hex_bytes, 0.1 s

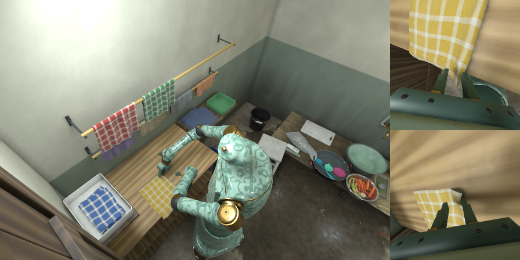R -200 1434 765, -30 90 -30, 60 43 68, 31. L -37 1434 620, -29 91 -30, 60 41 68, 32. Base. Camera 2275, 3 76 65, 100 -4 0

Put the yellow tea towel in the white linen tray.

8067F17A379A8057FAAE48037F47A17928037FDAF5800800800
